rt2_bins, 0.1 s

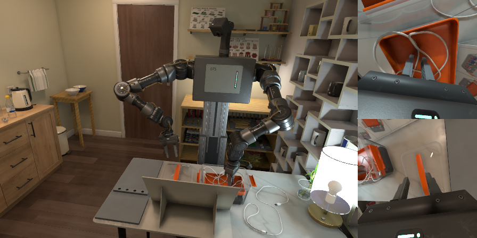R 300 -280 173, 26 24 -93, -6 -96 -27, 44. L 397 68 79, 0 0 -100, 87 -50 0, 20. Base. Camera 1417 -173 838, -93 -6 -36, -8 100 3

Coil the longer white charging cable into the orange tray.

0 128 128 128 128 128 128 154 128 128 128 128 128 128 255 128 128 128
